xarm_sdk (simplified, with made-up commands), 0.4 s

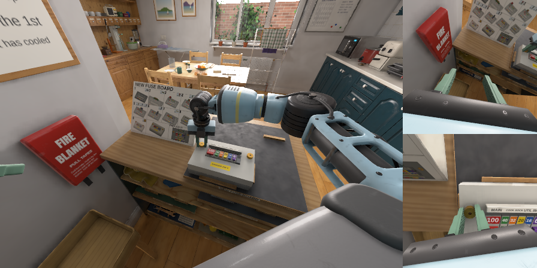R 578 -180 95, 0 -1 -100, -41 -91 0, 23. L 453 307 300, 61 -28 -74, -42 -91 0, 62. Base. Head -20 40. Camera 158 -29 530, 72 -26 -64, -33 -94 0
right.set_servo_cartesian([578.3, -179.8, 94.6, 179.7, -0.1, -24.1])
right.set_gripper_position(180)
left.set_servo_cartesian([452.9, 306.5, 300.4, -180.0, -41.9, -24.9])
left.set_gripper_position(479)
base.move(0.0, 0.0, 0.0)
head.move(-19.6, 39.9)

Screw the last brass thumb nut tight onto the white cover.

right.set_servo_cartesian([578.6, -178.9, 94.6, 179.7, -0.1, -25.5])
right.set_gripper_position(296)
left.set_servo_cartesian([452.7, 306.9, 300.6, -180.0, -41.9, -24.9])
base.move(-0.1, 0.1, 0.0)
head.move(-19.4, 39.9)
